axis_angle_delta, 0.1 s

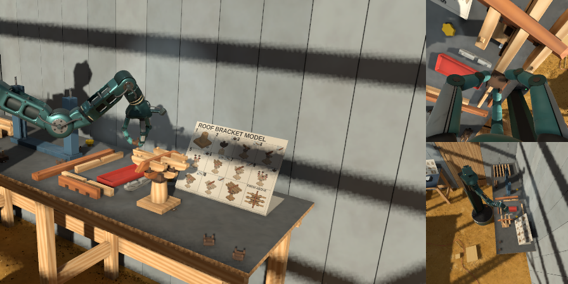R 632 148 234, 1 0 -100, -62 -79 0, 34, tips 0 -23 151, 23 13 152, -24 14 152. Base. Camera 761 -1360 696, 10 95 -29, 99 -8 7

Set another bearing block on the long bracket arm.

position: 0.0 0.0 -0.3; rotation: -0.02 0.81 0.58 0.4; gripper: 1.9; thumb: 0.0 0.2 -0.1; index: -0.7 -0.1 -0.3; middle: 0.8 -0.1 -0.2
base: 0.0 0.0 0.0
